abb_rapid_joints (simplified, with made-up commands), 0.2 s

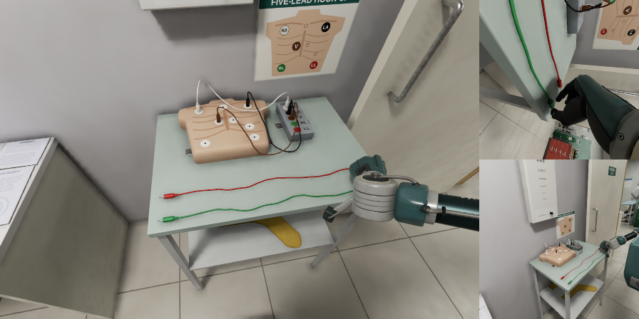R joints 90 88 -122 132 8 -81 51, 400 -432 24, 0 -74 -67, 100 0 0, 8, tips 15 30 124, 15 63 125, 6 44 74, -10 40 66, -21 39 60. Torso joints 613. Base. Head -10 50. Camera 127 -18 530, 63 -11 -77, -17 -99 0
MoveAbsJ [89.7,87.5,-122.3,132.2,8.0,-80.7,50.6], v10, fine, tool0;
g_MoveTo 8.0;
Set_thumb [15.5,30.4,124.2];
Set_index [15.3,63.2,125.0];
Set_middle [6.1,43.6,74.1];
Set_ring [-9.7,40.4,66.0];
Set_little [-21.3,39.2,59.6];
Set_torso [613.1];
Set_base [0.0,0.0,0.0];
Set_head [-9.9,50.0];

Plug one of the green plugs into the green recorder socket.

MoveAbsJ [88.1,86.3,-123.0,131.1,6.5,-80.4,52.7], v60, fine, tool0;
g_MoveTo 8.3;
Set_thumb [15.4,30.5,124.2];
Set_index [15.1,62.9,125.0];
Set_middle [5.7,43.8,73.8];
Set_ring [-9.7,40.4,66.1];
Set_little [-20.7,39.5,59.5];
